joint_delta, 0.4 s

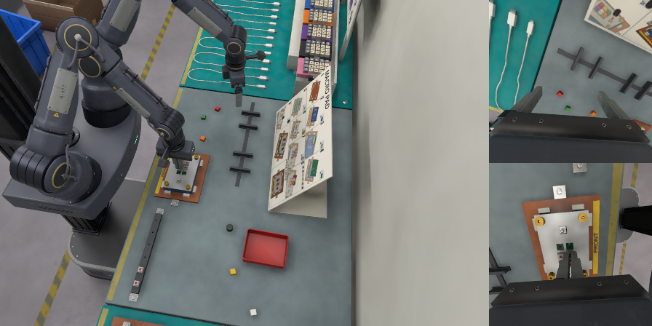R joints -78 72 -56 116 61 44 76, 338 7 849, 0 0 -100, -100 0 0, 3. L joints -4 33 -19 97 -13 48 16, 477 299 926, 1 0 -100, 34 -94 1, 110. Torso joints 537. Base. Camera 636 -608 1912, -7 53 -85, 99 16 2

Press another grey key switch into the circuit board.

R498499500501498501502515 L499498500501500500500500 B500500500
